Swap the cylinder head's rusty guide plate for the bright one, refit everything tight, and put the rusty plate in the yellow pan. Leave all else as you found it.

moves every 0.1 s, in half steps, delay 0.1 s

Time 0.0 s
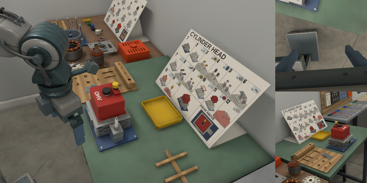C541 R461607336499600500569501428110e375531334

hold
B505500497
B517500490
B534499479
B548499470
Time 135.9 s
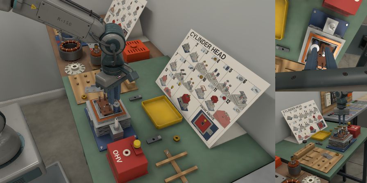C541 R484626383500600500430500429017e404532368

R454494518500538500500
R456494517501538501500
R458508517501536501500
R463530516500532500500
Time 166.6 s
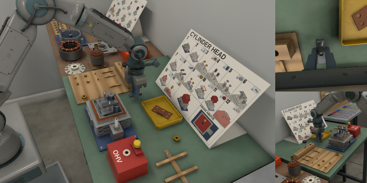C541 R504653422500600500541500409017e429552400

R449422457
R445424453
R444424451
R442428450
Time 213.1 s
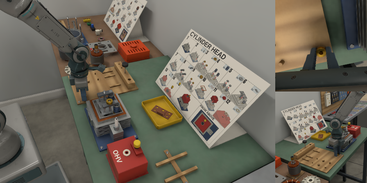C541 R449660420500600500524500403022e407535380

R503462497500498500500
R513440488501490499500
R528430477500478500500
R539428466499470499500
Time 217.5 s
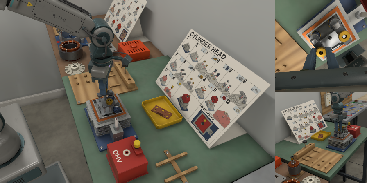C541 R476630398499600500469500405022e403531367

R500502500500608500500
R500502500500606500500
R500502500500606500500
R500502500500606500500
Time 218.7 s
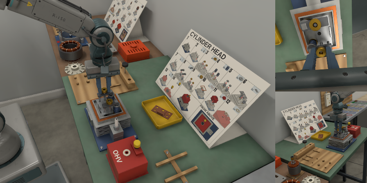C541 R476630398500600500413500451028e403531367

R500500500499380499500
R500498500500382500500
R500500500500384500500
R501500499500384500500
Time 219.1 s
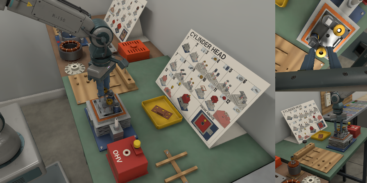C541 R476630398500600500478500402029e403531366

R500500500499384499500
R500500500499384499500
R500500500499382501500
R500500500499382501500
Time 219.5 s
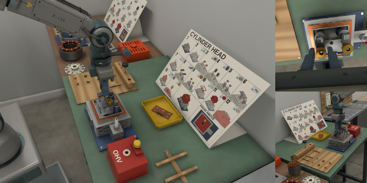C541 R476630398500600500556500417029e404531366

R500500500500384500500
R499500499500384500500
R500498500499384499500
R501500501499384499500
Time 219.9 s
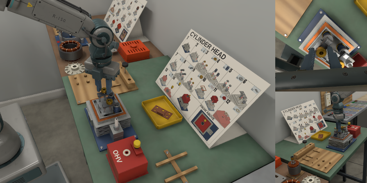C541 R476630397500600500599500484029e404531365

R500500500500382500500
R500500497500382500500
R500500500500390500500
R500500500499430499500
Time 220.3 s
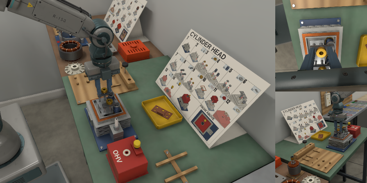C541 R476630397500600500579500561029e404531365

R500500500499478499480
R500500500500540500500
R500500500501588501500
R500500500501612501500
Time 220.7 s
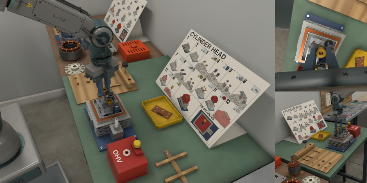C541 R476630398500600500578500563022e404531365

R500500500500616500500
R500500500500616500500
R500500500500618500500
R500500500501618499500
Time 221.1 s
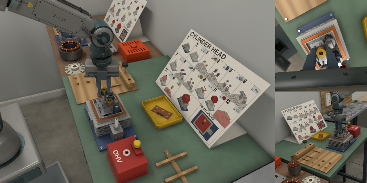C541 R476630398500600500599500487022e404531365

R500500500501616499500
R500500500503616500500
R500500500501618501500
R500500500500618500500
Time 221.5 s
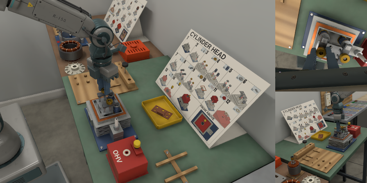C541 R476630398500600500558500419022e404531366

R500500500500616500500
R500500500503616500500
R500500500503616500500
R500500500501618499500
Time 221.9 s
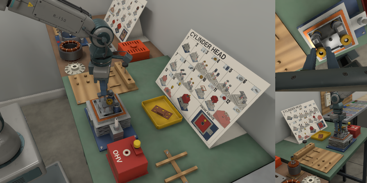C541 R476630397500600500481500402022e404531366

R500500500501618499500
R500500500503616500500
R500500500503616500500
R500500500501616499500
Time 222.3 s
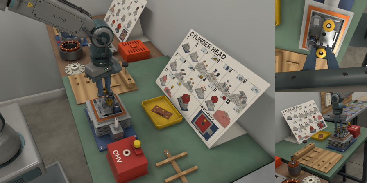C541 R476630397500600500415500447022e403531367

R500500500501610499500e494500508
R500500500501572499500
R500500500500522500510
R500500500500460500508
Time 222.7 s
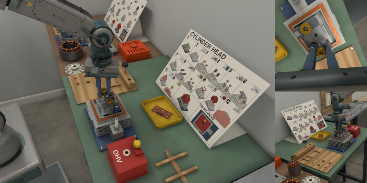C541 R476630397500600500400500506022e403532368

R500500500500414500500
R500500500501388499500
R500500500501382499500
R500500500499382499500
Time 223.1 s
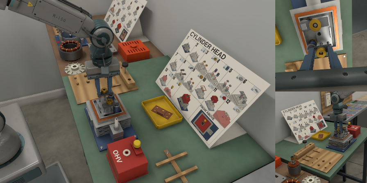C541 R476630397500600500414500449030e403531367

R500498500499384499500
R500500500500384500500
R500500500500384500500
R500500500497384500500
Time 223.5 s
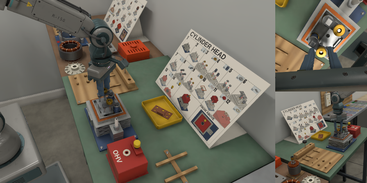C541 R476630397500600501478501402030e403531367

R500500500497384500500
R500500500500382500500
R500500500500382500500
R500500500500384500500
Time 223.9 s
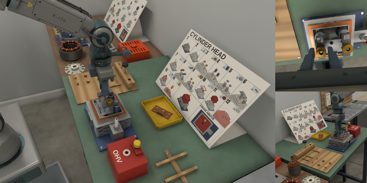C541 R476630398500600500556500417030e403531366

R500500500499384499500
R500500500499384499500
R500498500500382500500
R500500500499382501500
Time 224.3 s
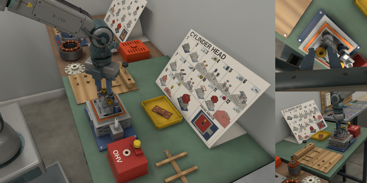C541 R476630398500600500599500484030e404531365

R501500499497384500500
R500500500499384499500
R500500500500392500500
R500500500500428500500
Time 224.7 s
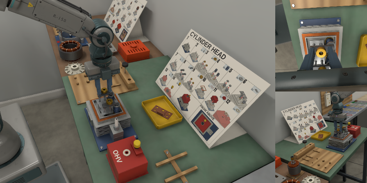C541 R476630397500600500579500561030e404531365

R500500500500470500500
hold
hold
R500500500500546500479
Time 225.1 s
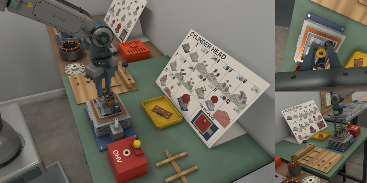C541 R476630398500600500564500577030e404531365

R500500500500592500500
R500500500500616500500
R500500500500616500500
R500500500503616500500
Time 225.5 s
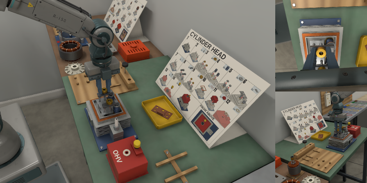C541 R476630398500600500596500527021e404531365

R500500500503616500500
R500500500500616500500
R500500500500618500500
R500500500500618500500
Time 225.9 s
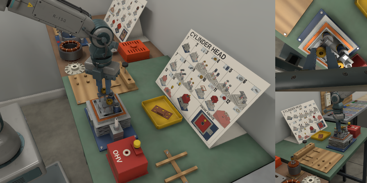C541 R476630398500600500586500449021e404531366

R500500500501618501500
R500500500503616500500
R500500500501616499500
R500500500501616499500
